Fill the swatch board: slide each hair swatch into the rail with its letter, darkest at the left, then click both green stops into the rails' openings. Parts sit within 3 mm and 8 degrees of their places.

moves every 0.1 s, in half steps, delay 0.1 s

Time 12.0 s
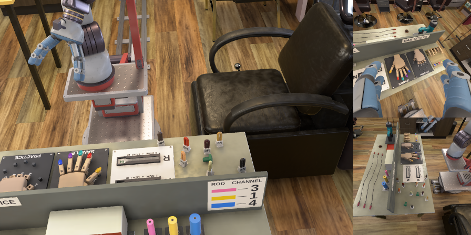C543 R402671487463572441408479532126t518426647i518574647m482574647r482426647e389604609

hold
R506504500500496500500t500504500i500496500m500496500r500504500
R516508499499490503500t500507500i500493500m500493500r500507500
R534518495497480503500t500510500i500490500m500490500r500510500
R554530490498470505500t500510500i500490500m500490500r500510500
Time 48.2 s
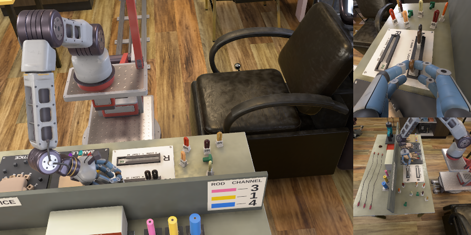C543 R435757447567570524527507404003t518491648i518510644m482521646r482480646e397642495

R500510500
R500510500
R500500500
hold
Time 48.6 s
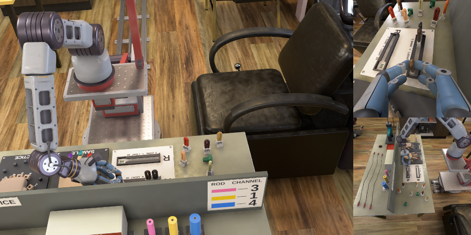C543 R435758447567570524528507404003t519491647i518510644m482521646r482480646e397643494

hold
hold
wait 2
Rt500499499i500492497
Rt500499500i500498499
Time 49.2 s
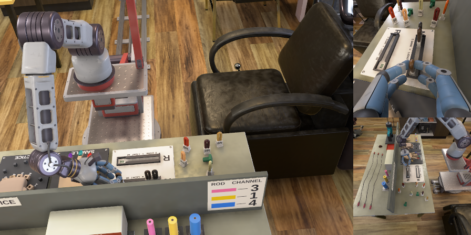C543 R435758447567570524527507404003t518491648i518510644m482521646r482480646e397643494

Ri500501500
Rm500501500r500499500
Rt500501500i500502500m500502500r500498500
Rt500499500
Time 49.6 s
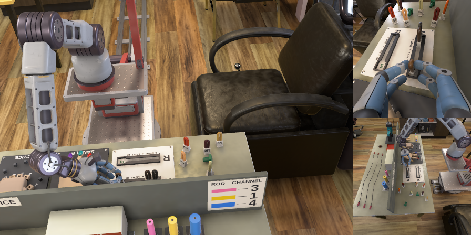C543 R435758447567570524527507404006t518489648i518511644m482521646r482479646e397643494

Rt500497499i500504500m500505500r500495500
Rt500490499i500510501m500508500r500492500
Rt500486499i500513502m500510500r500490500
Rm500507500r500493500
Rm500503500r500497500
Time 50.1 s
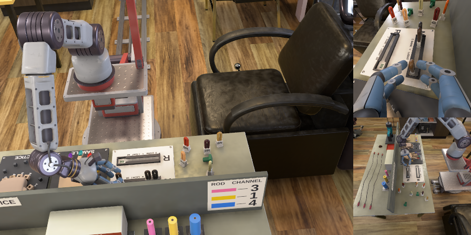C543 R435758447567570524527507404023t518481647i518519645m482528647r482472646e397643494

Rt500499500i500502501m500499500
R498500501r500502500
R496500501502506499500m500497500r500503500
R497502503503514501500m500497500r500503500
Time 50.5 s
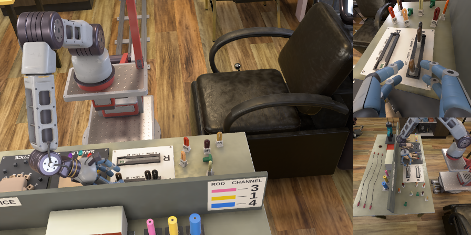C543 R435758447567570524527507404034t518475647i518525647m482530647r482469646e397643494

R500502506505528502500m500497500r500503500
R503500508505536502500m500497500r500503500
R503500508505540502500m500497500r500503500
R503500508506540504500
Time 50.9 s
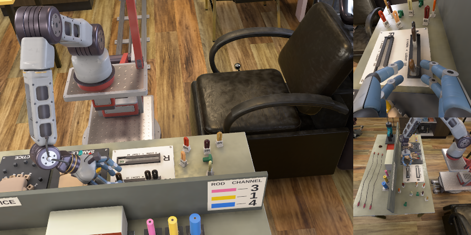C543 R435758448570570513508511401034t518475647i518525647m482527646r482473646e396640496

R503502509508542504500r500502500
R505502509508542504500
R506502511506542504500
R506500511506540504500
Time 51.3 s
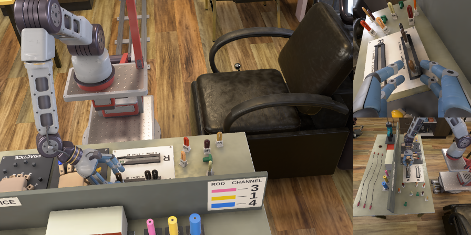C543 R436759449569572496479515404034t518475647i518525647m482525646r482475646e396634501

R506500511506540504500
R508502510506536504500
R513500508503522503500
R522502503
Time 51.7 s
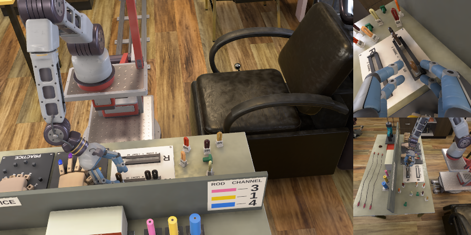C543 R437759451564574481454518413034t518475647i518525647m482525646r482475646e398629506

R534502501
R547502503
R556500504
R558502503
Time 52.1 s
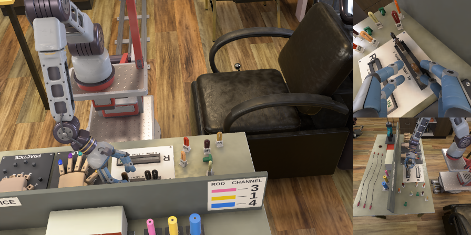C543 R445759451564574481453518414034t518475647i518525647m482525646r482475646e403628506

R554502504
R548502505
R537500502
R525500500
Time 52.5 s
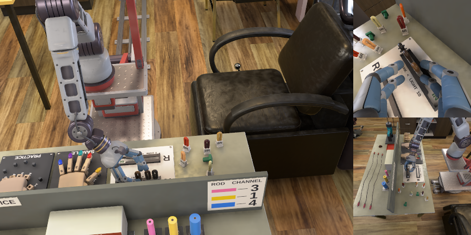C543 R456759452564574481453518414034t518475647i518525647m482525646r482475646e410629507

R511500501
hold
Rm500498500
hold
Rt500501500i500499500m500499500
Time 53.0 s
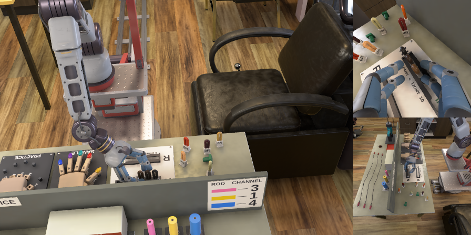C543 R458759452564574481453518414034t518475647i518525647m482527647r482475646e412629507

R498488501t500505500i500496500r500504500
R494468500i500495500
R496444501499498498500m500499500r500505500
R503426503497494499500t500504499i500495499m500493499r500505499
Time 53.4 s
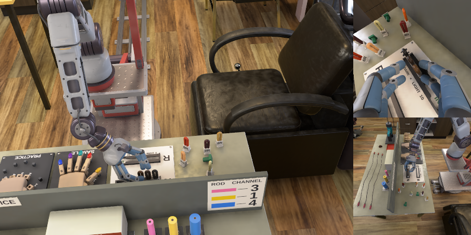C543 R457755452564574481453518414026t518480647i518521647m482527647r482478646e411627509

R527428516496488499500t500508497i500489496m500486496r500511496
R553442530493482498500t499500500i500499500m500498500r500501500
R580468547492478496500t500498501i500502501m500498501r500498501
R592486553490478497500m500502502
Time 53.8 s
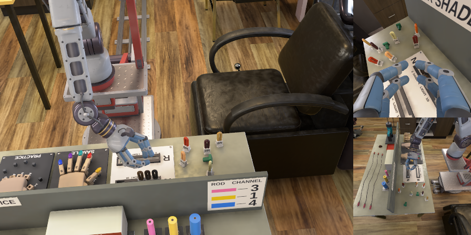C543 R464742456567573484461515409016t518484645i518515645m482519645r482485645e412619518

R598498557490476497500
R598500557490476495500t500499500m500499500
R598500557492476494500
R600500556492476494500
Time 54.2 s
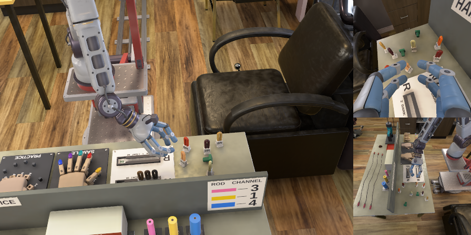C543 R484741468570570490477509403022t518481647i518519646m482520647r482481646e421618523

R600500556492476494500
R598502557492476494500
R597504555492476494500
R597506555491476493500
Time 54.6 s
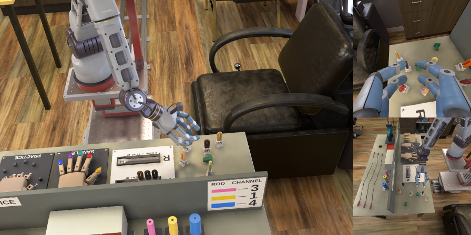C543 R505742480574568498494504400023t518480647i518519646m482520647r482481646e432619525

R587508550494482494500
R575512544496486495500
R555510532
R539510522
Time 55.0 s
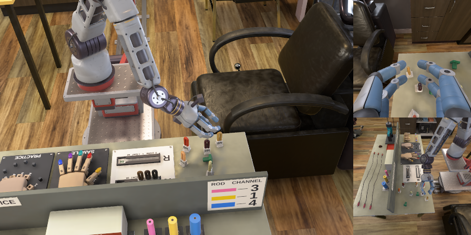C543 R522743490576565505506500400023t518480647i518519646m482520647r482481646e442623527

R521506512
hold
hold
hold
R506510500
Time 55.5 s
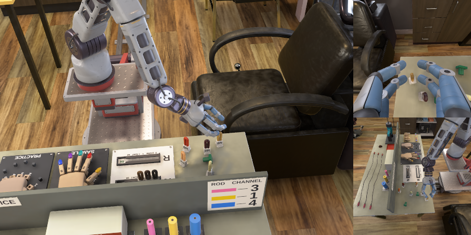C543 R526745492576565505506500400023t518480647i518519646m482520647r482481646e445624528

R515522499
R517534500
R515538501
R511534501
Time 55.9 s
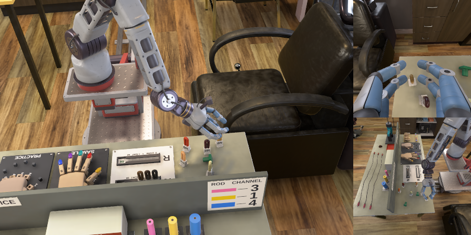C543 R528749492576565505506500400023t518480647i518519646m482520647r482481646e448627526

R506526498
R500514500
hold
hold
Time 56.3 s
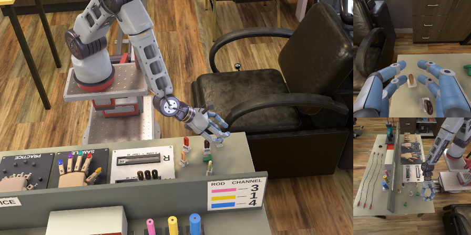C543 R529754492576565505506500400023t518480647i518519646m482520647r482481646e451631523

R499498498500502500500
hold
R500500500
hold
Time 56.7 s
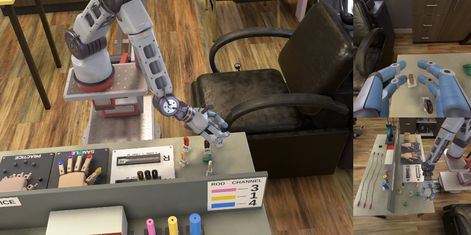C543 R529754492576565504506500400023t518480647i518519646m482520647r482481646e451630524

Rm500489497r500512496
Rm500488496
Rm500488496r500511497
Rm500489496r500510497
Rm500489496r500509497
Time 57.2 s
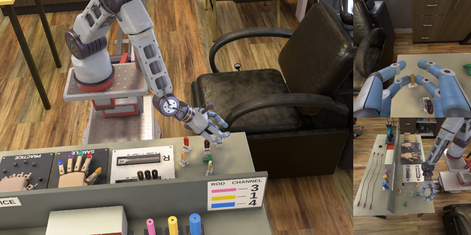C543 R529754492576565504506500400023t518480647i518519646m482511644r482490644e451630524

Rr500510497
hold
hold
hold
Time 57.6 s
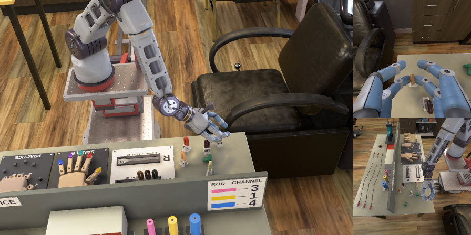C543 R529754492576565504506500400023t518481647i518519646m482510644r482490645e451630524

hold
R500480500
R500458500
R495428498
R487414492
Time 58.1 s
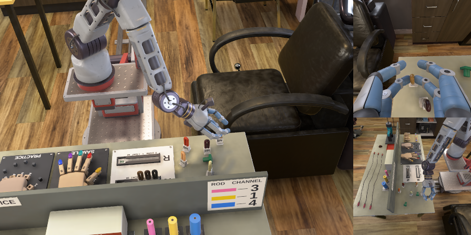C543 R529748492576565504506500400023t518481647i518519646m482510644r482490645e450628525

R464412481
R443430471
R420458460
R408482454
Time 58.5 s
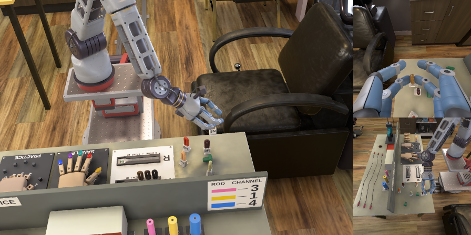C543 R521732487576565504505500400023t518480647i518519646m482510644r482490645e439619532

R400496450
R400498450502502499500
R400500450
R400500450
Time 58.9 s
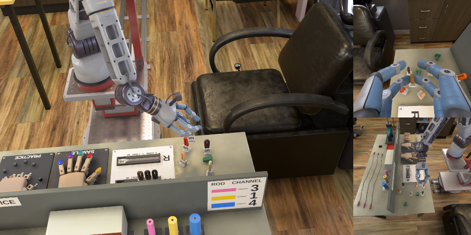C543 R501731477576565504505501400023t518480647i518519646m482510644r482490645e428616528

R400500450501500502500
R400500450
R400502450
R400502450
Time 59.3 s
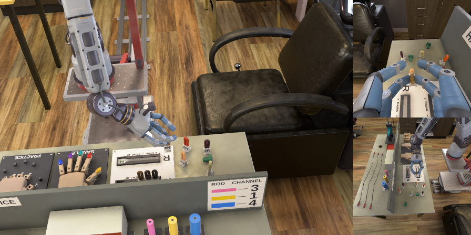C543 R480731467576565504505501400023t518480647i518519646m482510644r482490645e418617523

R402500449501502502500
R402500449
R402502449
R403510451502500499500
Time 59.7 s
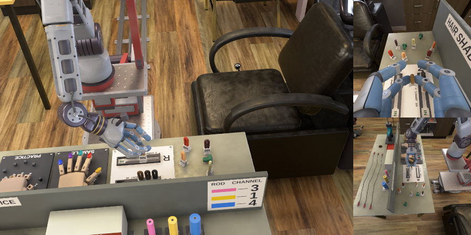C543 R460731457575566504504501400023t518480647i518519646m482510644r482490645e408619518

R413528456
R428552463
R454568478
R477570489
